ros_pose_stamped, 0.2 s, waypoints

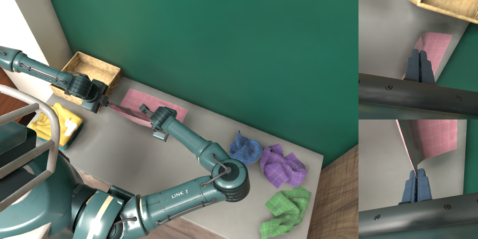R 451 -201 923, 33 5 -94, 94 1 33, 2. L 455 68 918, 34 -5 -94, 94 1 34, 2. Base. Camera -14 -397 1911, 46 15 -88, 39 -92 5
right_pose: {position: {x: 0.4510, y: -0.2012, z: 0.9234}, orientation: {x: 0.690, y: 0.704, z: 0.136, w: 0.102}}
right_gripper: {position: 0.0018}
left_pose: {position: {x: 0.4546, y: 0.0683, z: 0.9184}, orientation: {x: 0.695, y: 0.698, z: 0.103, w: 0.142}}
left_gripper: {position: 0.0019}
base: {forward: 0.0000, left: 0.0000, turn_left: 0.000}

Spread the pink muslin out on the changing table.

right_pose: {position: {x: 0.4503, y: -0.2000, z: 0.9229}, orientation: {x: 0.691, y: 0.703, z: 0.136, w: 0.106}}
right_gripper: {position: 0.0000}
left_pose: {position: {x: 0.4534, y: 0.0686, z: 0.9183}, orientation: {x: 0.695, y: 0.697, z: 0.105, w: 0.144}}
left_gripper: {position: 0.0009}
base: {forward: -0.0001, left: -0.0001, turn_left: 0.000}
